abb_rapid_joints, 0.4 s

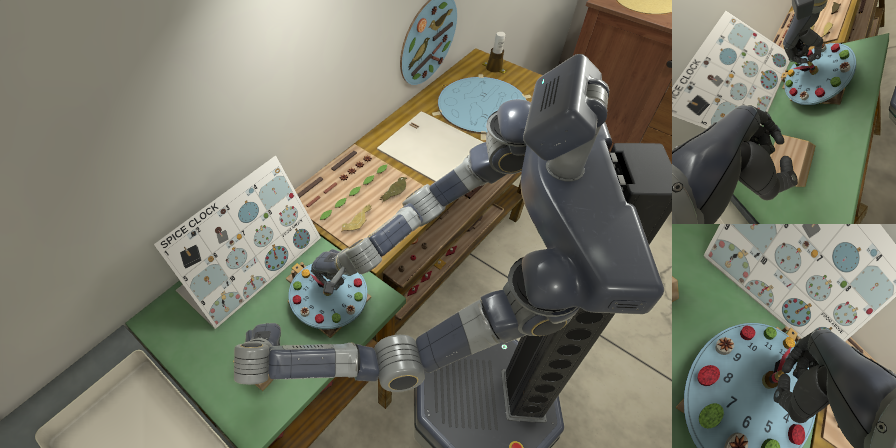R joints 0 41 -54 81 -5 -101 81, 524 -29 80, 2 1 -100, 84 -55 1, 0, tips 18 38 104, 19 55 105, 6 43 74, -10 40 66, -22 39 60. L joints 15 63 -4 41 42 -103 -84, 614 220 158, 0 0 -100, -14 99 0, 9, tips 17 -30 106, 18 -64 108, 7 -44 74, -10 -40 66, -21 -39 60. Torso joints 608. Base. Camera 353 739 1296, 11 -62 -77, -99 -9 -7
T_ROB_R: MoveAbsJ [-0.2,40.6,-54.2,81.0,-4.9,-100.6,81.2], vmax, fine, tool0;
T_ROB_R: g_MoveTo 0.0;
T_ROB_R: Set_thumb [17.5,38.1,104.1];
T_ROB_R: Set_index [19.0,55.2,105.3];
T_ROB_R: Set_middle [6.3,43.3,74.3];
T_ROB_R: Set_ring [-9.9,40.3,66.3];
T_ROB_R: Set_little [-21.5,39.2,60.0];
T_ROB_L: MoveAbsJ [14.6,63.2,-4.2,40.7,41.9,-102.9,-84.4], vmax, fine, tool0;
T_ROB_L: g_MoveTo 8.9;
T_ROB_L: Set_thumb [17.3,-29.9,106.0];
T_ROB_L: Set_index [17.7,-64.2,107.8];
T_ROB_L: Set_middle [6.5,-43.6,73.9];
T_ROB_L: Set_ring [-9.9,-40.3,66.3];
T_ROB_L: Set_little [-21.1,-38.7,59.6];
Set_torso [607.7];
Set_base [0.0,0.0,0.0];

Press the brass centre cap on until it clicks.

T_ROB_R: MoveAbsJ [-0.6,39.8,-54.5,78.2,-5.1,-98.3,81.8], vmax, fine, tool0;
T_ROB_R: g_MoveTo 0.4;
T_ROB_R: Set_thumb [17.5,40.0,105.0];
T_ROB_R: Set_index [19.1,54.3,106.1];
T_ROB_R: Set_middle [6.3,43.3,71.8];
T_ROB_R: Set_ring [-9.9,40.3,63.7];
T_ROB_R: Set_little [-21.0,39.2,57.4];
T_ROB_L: MoveAbsJ [14.4,64.0,-4.3,38.9,41.8,-102.3,-84.8], vmax, fine, tool0;
T_ROB_L: g_MoveTo 9.2;
T_ROB_L: Set_thumb [17.3,-30.1,106.0];
T_ROB_L: Set_index [17.7,-64.3,107.8];
T_ROB_L: Set_middle [6.5,-43.5,73.4];
T_ROB_L: Set_ring [-10.0,-40.4,66.0];
T_ROB_L: Set_little [-20.7,-38.7,59.6];
Set_torso [606.6];
Set_base [0.0,0.1,0.0];
